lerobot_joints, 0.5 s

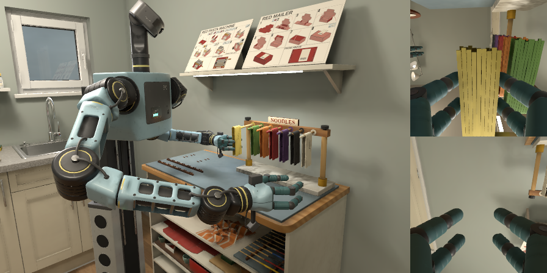R joints 18 56 -39 93 1 22 -37, 587 -211 1092, 75 66 0, -66 75 0, 36, tips 18 -26 131, 19 26 131, -19 26 131, -19 -26 131. L joints -47 14 41 111 -46 63 -14, 327 377 1061, 86 -51 1, 51 86 4, 35, tips 19 26 131, 19 -25 131, -19 -25 131, -19 26 130. Torso joints 840. Base. Camera 584 -904 1368, -30 93 -20, 95 30 -2
{"right_j1.pos": 18.2, "right_j2.pos": 55.9, "right_j3.pos": -38.8, "right_j4.pos": 92.8, "right_j5.pos": 0.9, "right_j6.pos": 21.9, "right_j7.pos": -36.8, "right_grip.pos": 32, "right_thumb_x.pos": 18.4, "right_thumb_y.pos": -26.0, "right_thumb_z.pos": 131.1, "right_index_x.pos": 18.6, "right_index_y.pos": 26.1, "right_index_z.pos": 131.3, "right_middle_x.pos": -18.6, "right_middle_y.pos": 26.0, "right_middle_z.pos": 131.4, "right_ring_x.pos": -18.6, "right_ring_y.pos": -25.7, "right_ring_z.pos": 131.2, "left_j1.pos": -46.6, "left_j2.pos": 13.7, "left_j3.pos": 41.3, "left_j4.pos": 110.6, "left_j5.pos": -46.0, "left_j6.pos": 62.9, "left_j7.pos": -14.4, "left_grip.pos": 31, "left_thumb_x.pos": 18.5, "left_thumb_y.pos": 25.7, "left_thumb_z.pos": 130.8, "left_index_x.pos": 18.6, "left_index_y.pos": -25.4, "left_index_z.pos": 130.7, "left_middle_x.pos": -18.6, "left_middle_y.pos": -25.2, "left_middle_z.pos": 130.7, "left_ring_x.pos": -18.6, "left_ring_y.pos": 26.0, "left_ring_z.pos": 130.4, "t1.pos": 840.5, "forward.pos": 0.0, "left.pos": 0.0, "turn_left.pos": 0.0}

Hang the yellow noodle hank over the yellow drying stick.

{"right_j1.pos": 18.2, "right_j2.pos": 55.9, "right_j3.pos": -38.7, "right_j4.pos": 92.8, "right_j5.pos": 0.9, "right_j6.pos": 21.9, "right_j7.pos": -36.8, "right_grip.pos": 32, "right_thumb_x.pos": 19.1, "right_thumb_y.pos": -26.0, "right_thumb_z.pos": 131.7, "right_index_x.pos": 18.6, "right_index_y.pos": 25.7, "right_index_z.pos": 131.1, "right_middle_x.pos": -18.6, "right_middle_y.pos": 26.5, "right_middle_z.pos": 131.3, "right_ring_x.pos": -18.6, "right_ring_y.pos": -26.3, "right_ring_z.pos": 131.5, "left_j1.pos": -39.5, "left_j2.pos": 21.7, "left_j3.pos": 42.7, "left_j4.pos": 100.4, "left_j5.pos": -44.7, "left_j6.pos": 63.2, "left_j7.pos": -12.4, "left_grip.pos": 18, "left_thumb_x.pos": 18.5, "left_thumb_y.pos": 21.8, "left_thumb_z.pos": 130.0, "left_index_x.pos": 18.6, "left_index_y.pos": -19.0, "left_index_z.pos": 129.2, "left_middle_x.pos": -18.6, "left_middle_y.pos": -18.8, "left_middle_z.pos": 129.2, "left_ring_x.pos": -18.6, "left_ring_y.pos": 19.4, "left_ring_z.pos": 128.9, "t1.pos": 840.5, "forward.pos": -0.1, "left.pos": 0.0, "turn_left.pos": 0.0}
